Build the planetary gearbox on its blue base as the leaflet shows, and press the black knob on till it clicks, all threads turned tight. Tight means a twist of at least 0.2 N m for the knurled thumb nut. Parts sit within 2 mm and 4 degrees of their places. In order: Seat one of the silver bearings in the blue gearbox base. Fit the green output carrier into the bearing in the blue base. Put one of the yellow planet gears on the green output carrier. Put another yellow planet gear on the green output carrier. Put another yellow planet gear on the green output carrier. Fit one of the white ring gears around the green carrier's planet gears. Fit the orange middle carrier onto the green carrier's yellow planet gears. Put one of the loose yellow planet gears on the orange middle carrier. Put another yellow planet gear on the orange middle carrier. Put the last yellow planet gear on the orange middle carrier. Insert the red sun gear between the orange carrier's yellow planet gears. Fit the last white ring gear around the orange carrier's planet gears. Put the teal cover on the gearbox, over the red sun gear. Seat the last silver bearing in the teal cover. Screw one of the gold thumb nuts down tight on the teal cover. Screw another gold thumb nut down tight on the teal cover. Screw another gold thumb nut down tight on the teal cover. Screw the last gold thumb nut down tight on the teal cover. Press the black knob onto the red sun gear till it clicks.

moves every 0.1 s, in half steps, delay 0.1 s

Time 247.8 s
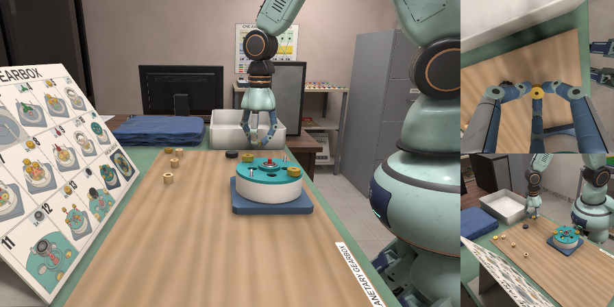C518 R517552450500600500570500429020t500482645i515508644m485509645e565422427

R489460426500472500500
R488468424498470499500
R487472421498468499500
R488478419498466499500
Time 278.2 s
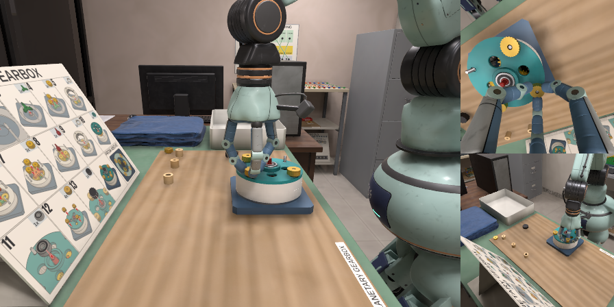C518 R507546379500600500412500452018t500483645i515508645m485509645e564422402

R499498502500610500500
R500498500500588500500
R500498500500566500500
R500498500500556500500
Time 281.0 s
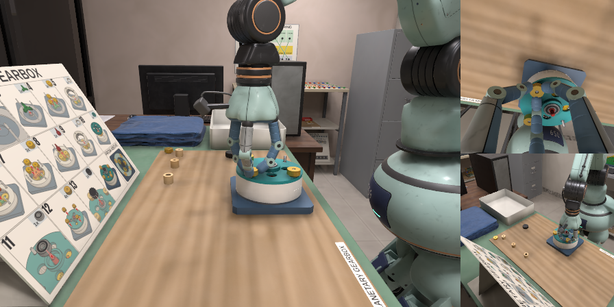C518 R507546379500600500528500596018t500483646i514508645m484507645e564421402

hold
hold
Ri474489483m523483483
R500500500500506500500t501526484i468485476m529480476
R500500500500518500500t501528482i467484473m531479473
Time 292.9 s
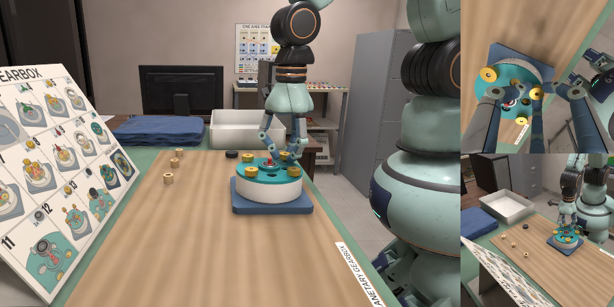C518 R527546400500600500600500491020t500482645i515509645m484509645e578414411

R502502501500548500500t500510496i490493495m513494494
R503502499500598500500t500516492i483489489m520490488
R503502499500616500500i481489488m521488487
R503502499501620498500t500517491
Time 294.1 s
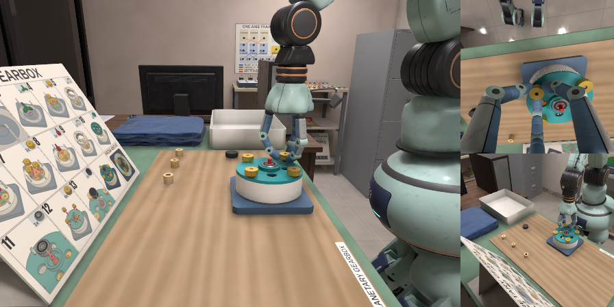C518 R527546399500600500433500426019t500482645i514508644m485509644e578415411

R501500498501620498500
R500500500500618500500
R500498500500620500500
R500498500500618500500
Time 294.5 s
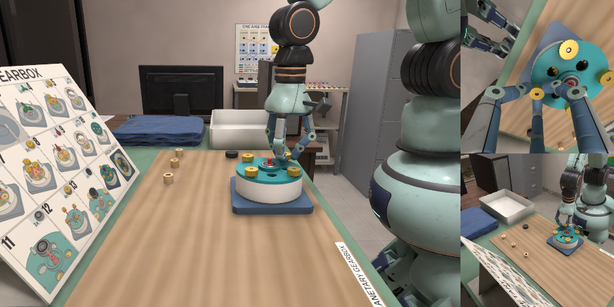C518 R527546400500600500400500506019t500483645i514508644m485509645e578415411

R500500500500618500500
R500498500500618500500
R500498500500618500500
R500498500500618500500
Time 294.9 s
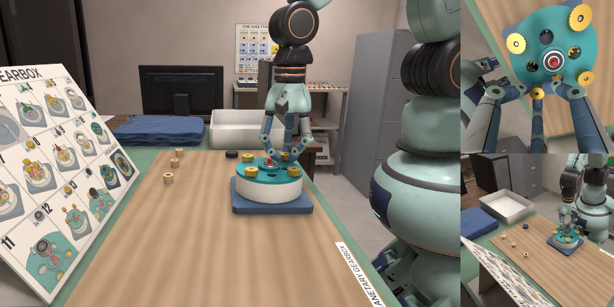C518 R527546400501600500442501581019t500483645i515508644m485509645e577415411

R499498502500618500500
R499498502502616501500
R500498500502618501500
R502498501500618500500t500512494i485493492m515490491
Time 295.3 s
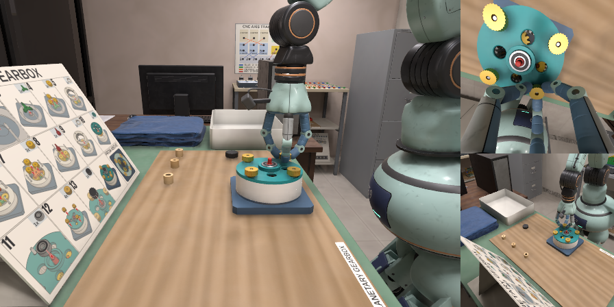C518 R527546400500600500526500597019t500483645i515508644m485509645e578415411

R502498501500618500500t500504498i495497497m505496497
R502498501500612500500t500499500i501500500m499500500
R500498500500568500500t500498500i502501500m499501500
R500498500500524500500m499501500
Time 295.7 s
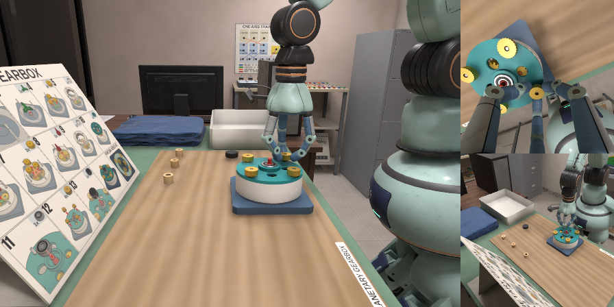C518 R527546400500600499588501547022t500481645i516508645m484510645e578414411

hold
hold
R500492500500450500500
R501484498500402500500
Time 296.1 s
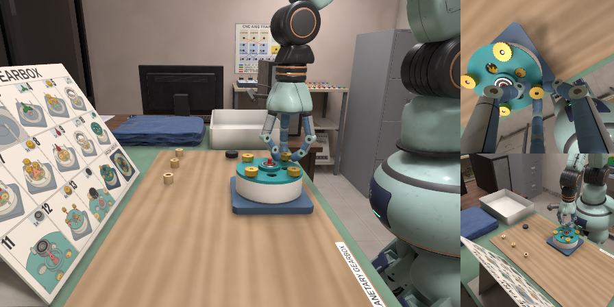C518 R527546400500600499583501556024t500480645i517509645m483510645e579414411

R501488498500382500500
R500496500500382500500t500501500
R498500499500382500500t500499501i502501501m498501501
R500500500500382500500t500498501i503502501m497501501
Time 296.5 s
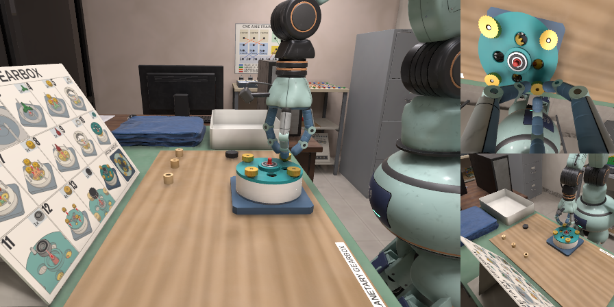C518 R527544400500600500520500598024t500480645i517509645m483510645e580414411

R500500500500380500500t500497501
R500500500500380500500t500497501i503502501m498501501
R500500500500382500500
R500500500498382499500m499501501
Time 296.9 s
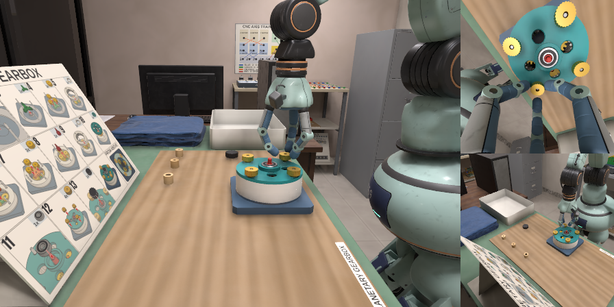C518 R527544400500600500436500577030t500477646i520511646m480511646e580414411

R500500500498382499500
R500502500500382500500
R500502500500382500500
R500500500500380500500
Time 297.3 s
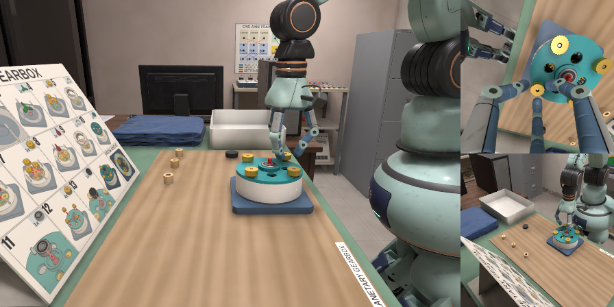C518 R527544400500600500400500499032t500476646i521512646m480512647e580414411

R500498500500380500500
R500500500500378500500
R500500500500380500500
R500500500500380500500
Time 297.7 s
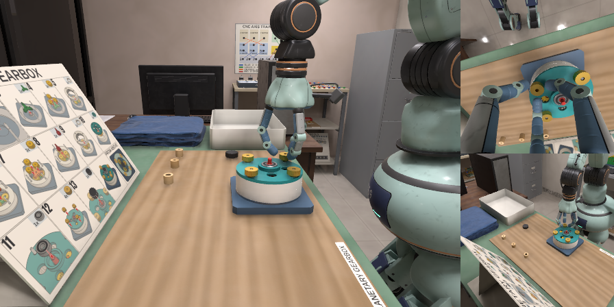C518 R527544400500600500439501421032t500476646i521512646m480512647e580414411

R500500500500380500500
R500500500500382500500
R500500500500380500500
R500500500500380500500
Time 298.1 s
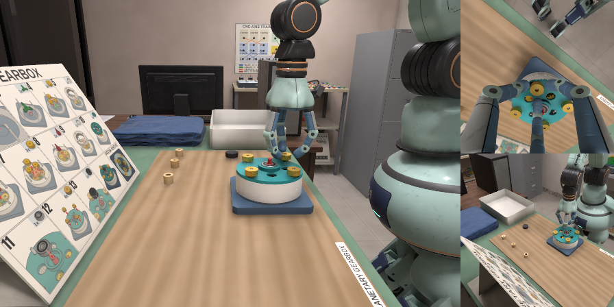C518 R527544400500600501524501403032t500476646i521512646m480512647e580414411

R500504500500382500500
R500506500500380500500t500505500i496498501m505497500
R500506500500382500500
R500504500500390500500t500505500i496498500
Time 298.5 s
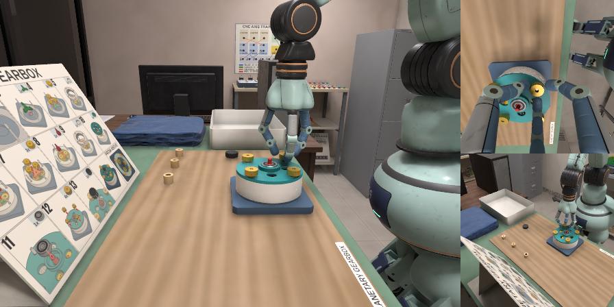C518 R527545400500600500591500458028t500479647i520511647m481511647e580414411

R500502500500430500500t500501500i498499499m502499499
Rt500506497i492495496m508495496
Rt500513493i484490490m517490490
Rt500517491i479488487m521488487
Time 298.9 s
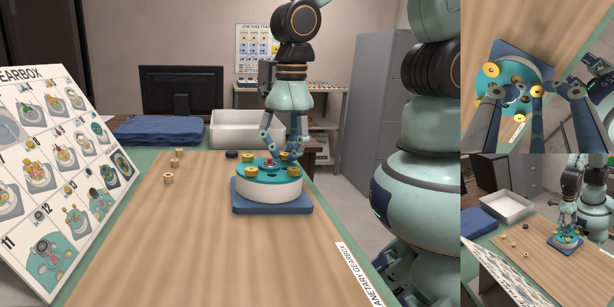C518 R527545400500600500600500499020t500482646i516509646m485509646e579414411

R500500500500508500500
R500500500500550500500t500516492m520488487
R500498500500594500500i479488488
R500498500500616500500t500518491i478488486m522487486
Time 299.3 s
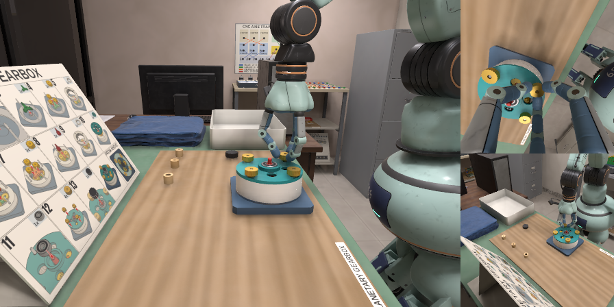C518 R527545399500600500597500474019t500482645i515509645m486509646e579414411

R500500500500620500500
R500500500500620500500
R500498500500620500500
R500500500500620500500
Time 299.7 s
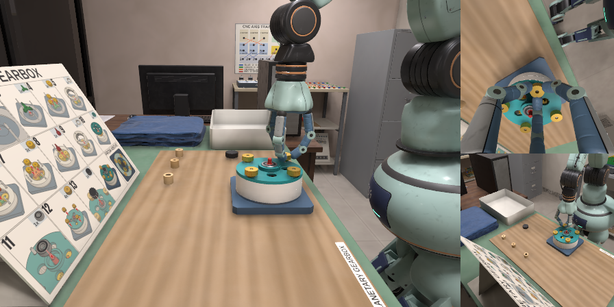C518 R527546400500600500541500409018t500483646i515509645m486509646e579414411

R500500500500620500500
R500498500500618500500
R500500500500620500500
R500500500500620500500
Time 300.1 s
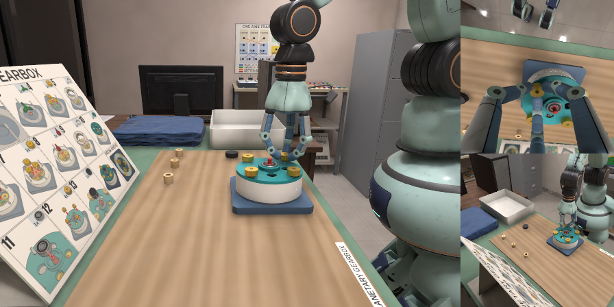C518 R527546400500600500454500411018t500483646i515509645m486509646e579414411

R500498500500618500500
R500500500500618500500
R500500500500622500500
R500500500500622500500
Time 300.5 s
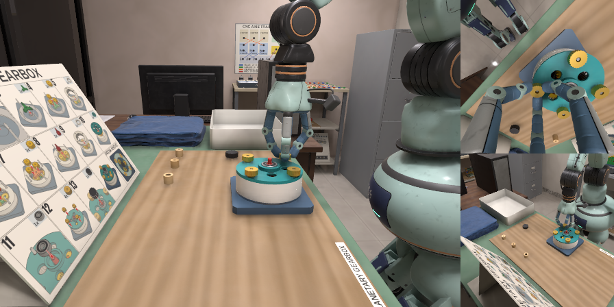C518 R527546400500600501402500480018t500483645i515509645m486509646e578414411

R500500500500618500500
R500500500500618500500
R500500500500620500500m522486485
R500500500500620500500
